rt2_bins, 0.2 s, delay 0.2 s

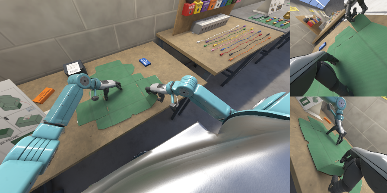R 405 -226 45, 15 8 -99, 87 46 17, 29, tips 17 16 107, 16 77 107, 6 44 74. L 565 -25 16, 2 -3 -100, -33 94 -3, 96, tips 15 9 124, 21 -106 124, 4 -104 126. Base. Head -28 56. Camera 146 -33 522, 50 -26 -83, -47 -88 0

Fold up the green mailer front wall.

0 128 128 128 128 128 128 183 128 128 128 128 128 128 128 128 128 128 128 128 128 128 128 1 129 131 127 128 128 128 127 127 128 128 128 128 128 128
